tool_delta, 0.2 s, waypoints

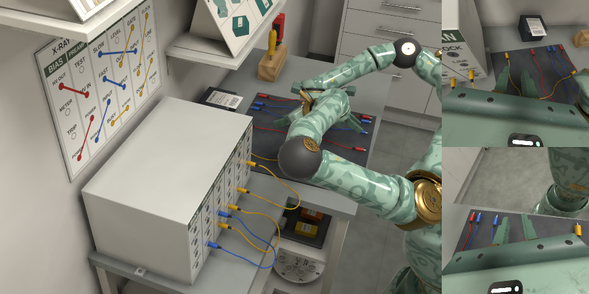R 441 956 1235, 76 65 -2, -3 0 -100, 26. L 180 864 1140, -55 64 54, 70 1 71, 26. Base. Camera 1891, 0 65 76, 100 0 0

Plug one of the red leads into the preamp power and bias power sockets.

R481510513485501512500 L500500500 B500500500
